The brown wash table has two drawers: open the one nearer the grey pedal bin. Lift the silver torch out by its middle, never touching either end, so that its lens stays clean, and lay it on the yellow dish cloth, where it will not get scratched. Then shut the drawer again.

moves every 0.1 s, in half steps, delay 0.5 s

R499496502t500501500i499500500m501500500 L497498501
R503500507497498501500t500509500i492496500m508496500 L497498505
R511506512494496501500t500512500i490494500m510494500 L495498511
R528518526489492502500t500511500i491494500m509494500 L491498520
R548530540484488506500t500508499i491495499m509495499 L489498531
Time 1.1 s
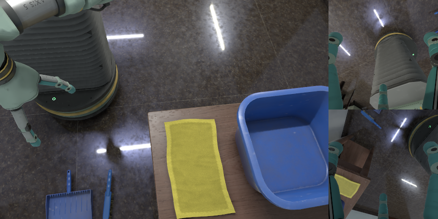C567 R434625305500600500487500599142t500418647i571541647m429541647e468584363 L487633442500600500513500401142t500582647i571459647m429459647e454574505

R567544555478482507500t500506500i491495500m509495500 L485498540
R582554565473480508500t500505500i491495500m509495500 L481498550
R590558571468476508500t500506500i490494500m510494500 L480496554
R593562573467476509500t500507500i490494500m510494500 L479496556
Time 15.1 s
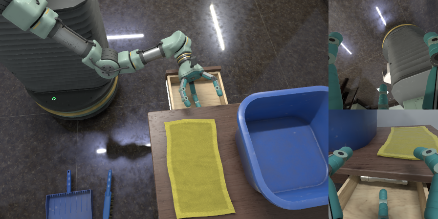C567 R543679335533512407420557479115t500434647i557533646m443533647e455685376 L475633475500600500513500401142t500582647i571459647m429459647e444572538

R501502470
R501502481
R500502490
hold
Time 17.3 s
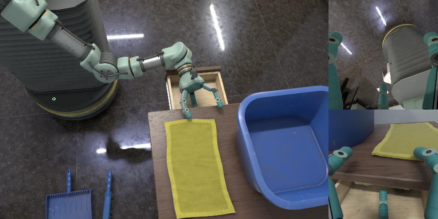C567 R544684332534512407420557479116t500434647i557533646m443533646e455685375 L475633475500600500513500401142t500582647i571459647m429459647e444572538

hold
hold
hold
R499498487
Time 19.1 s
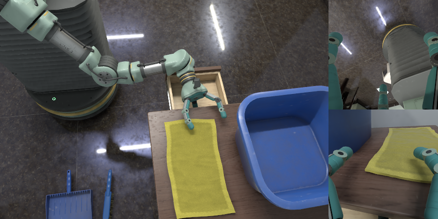C567 R545682318533512407420557479115t500434647i557533646m443533646e456681367 L475633475500600500513500401142t500582647i571459647m429459647e444572538

R495498521m497501500
R495496521m496502500
R496496517
hold
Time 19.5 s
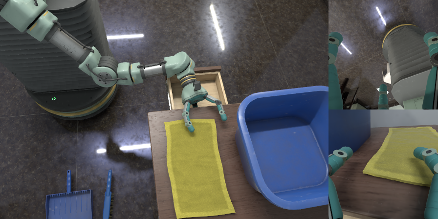C567 R546682318533512407420557479114t500434647i557533646m445532647e456682368 L475633475500600500513500401142t500582647i571459647m429459647e444572538

Rm498501500
hold
hold
R498496511
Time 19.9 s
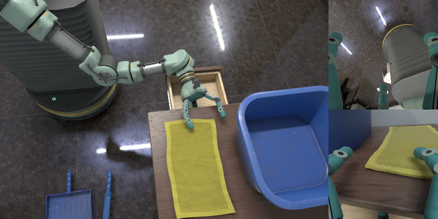C567 R545683321534512407420557479115t500434647i557533646m444533647e455683369 L475633475500600500513500401142t500582647i571459647m429459647e444572538

R497496522
R498494542
R500490558m501499500
R501488573
R500488582
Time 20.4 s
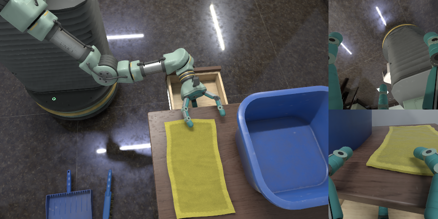C567 R545683322533512407420557479116t500434647i557533646m443533647e455683370 L475633475500600500513500401142t500582647i571459647m429459647e444572538

R499490584501498498500
R500490582m501500500e509500544
R502494569507492497500
R503498555513486495500
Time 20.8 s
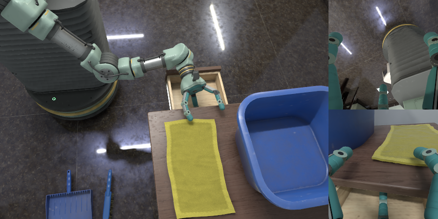C567 R545682331534512407420557479116t500434647i557533646m442533647e456684375 L475633475500600500513500401142t500582647i571459647m429459647e444572538

R504504537522478493500
R505510525528474490500
R506512516533470491500
R507514512534468489500
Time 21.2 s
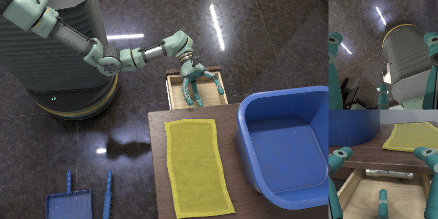C567 R546681345535513407421558478115t500434647i557533646m443533647e457685383 L475633476500600500513500401142t500582647i571459647m429459647e444572538

R506512509534468489500
R507514512534468489500
R506514509536468490500
R507514512536466490500
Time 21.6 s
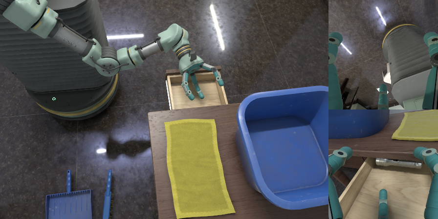C567 R547683350549524416427565477115t500434647i557533646m443533647e453688381 L475633475500600500513500401142t500582647i571459647m429459647e444572538

R506512509534468489500
R505512511529472489500
R504508508523478491500
R503506507516484494500
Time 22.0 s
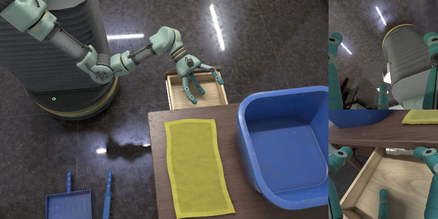C567 R549687353565536433436574478115t500434647i557533646m443533647e448692375 L475633475500600500513500401142t500582647i571459647m429459647e444572538

hold
hold
hold
hold
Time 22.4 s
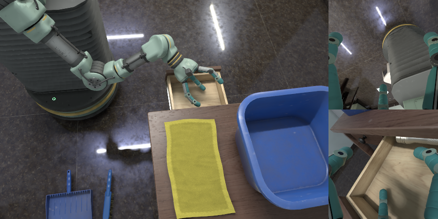C567 R551689355577542453444581482115t500434647i557533646m443533647e443694369 L475633475500600500513500401142t500582647i571459647m429459647e444572538

Rt500522500i503502502m517490500
Rt500529501m520488501
Rt500521503i503502501m513492503
Rt500516503i505503500m510494503
Rt500517502i506503500m510494503
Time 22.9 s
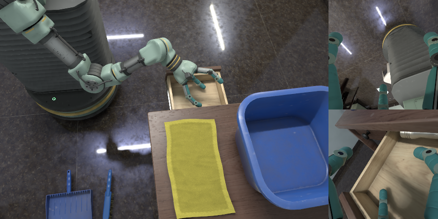C567 R551690355579543457446582482115t500434647i557533646m443533647e442694367 L475633475500600500513500401142t500582647i571459647m429459647e444572538

Rt500520499i506503500m513493501
Rt500522497i506503499m514492500
Rt500517497i505503499m515492499
Rm515492498
